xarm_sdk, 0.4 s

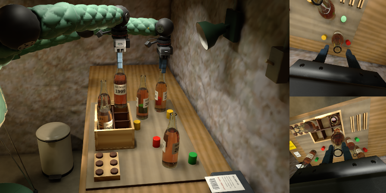R 738 -161 329, 0 0 -100, 7 100 0, 27. L 972 -36 251, 0 0 -100, 7 100 0, 55. Camera 582 -1369 756, 20 88 -43, 98 -21 3
right.set_servo_cartesian([737.6, -161.1, 328.6, -179.8, 0.0, 176.1])
right.set_gripper_position(212)
left.set_servo_cartesian([972.4, -35.8, 250.9, -180.0, -0.1, 176.2])
left.set_gripper_position(428)

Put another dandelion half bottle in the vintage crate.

right.set_servo_cartesian([737.7, -161.4, 284.3, -179.8, 0.0, 176.1])
right.set_gripper_position(0)
left.set_servo_cartesian([973.3, -35.9, 217.5, -180.0, -0.1, 176.2])
